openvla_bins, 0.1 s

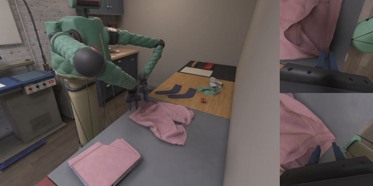R -50 121 1148, 2 89 46, -96 15 -24, 39. L 54 61 1374, 13 98 18, -83 1 56, 11. Base. Camera 709, 0 -89 -45

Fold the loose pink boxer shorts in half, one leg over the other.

131 128 128 127 122 128 90 128 128 128 128 128 128 13 128 128 128
